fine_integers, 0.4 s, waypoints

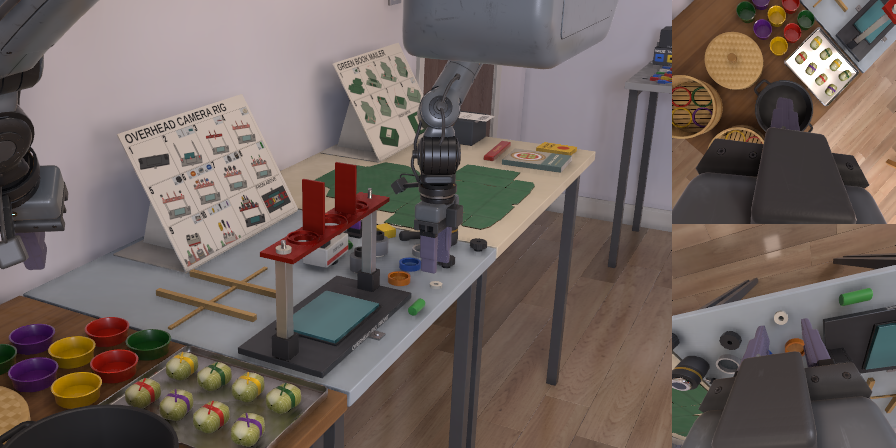R 244 -390 836, -2 0 -100, 2 100 0, 48. L 375 421 1118, 33 -46 -83, -81 -59 0, 0. Base. Camera -333 1011 1480, 46 -81 -35, -87 -49 0
24446,-38996,83552,-349,-31246,-32,4790,37532,42066,111767,24652,-12604,7602,0,0,0,0

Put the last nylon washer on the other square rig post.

24327,-39478,82762,74,-31429,32,4790,37569,42072,111779,24649,-12606,7610,33,6,-2,0
